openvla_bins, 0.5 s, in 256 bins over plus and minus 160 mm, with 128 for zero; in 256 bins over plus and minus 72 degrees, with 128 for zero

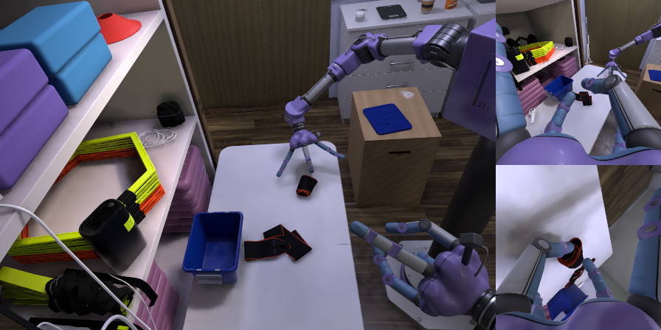R 284 19 1480, 28 96 -4, -19 1 -98, 32, tips 0 -26 179, 143 0 160, 0 26 179, -147 0 157. L 280 150 662, -50 -38 78, 50 -86 -10, 24, tips 0 22 179, 146 0 157, 0 -22 179, -146 0 157. Camera 1140, -15 -71 -69

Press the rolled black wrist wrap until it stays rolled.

123 136 127 129 128 132 58 128 123 128 128 128 128 128 133 128 128 128 128 128 128 128 128 128 128 31 128 128 128 128 128 128 128 128 128 128 128 128
